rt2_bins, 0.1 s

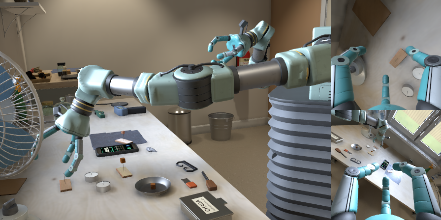R 431 18 315, 51 81 -29, 85 -53 1, 37, tips 0 -27 147, 23 13 146, -23 13 146. L 687 560 75, 32 37 -87, 37 -90 -25, 100, tips 0 58 147, 50 -29 147, -50 -29 147. Camera 17 1154 407, 47 -85 -23, -88 -47 -4

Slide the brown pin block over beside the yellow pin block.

0 128 128 128 128 128 128 188 128 128 128 128 128 128 128 128 128 129 128 119 128 128 128 76 128 128 128 128 128 128 128 128 128
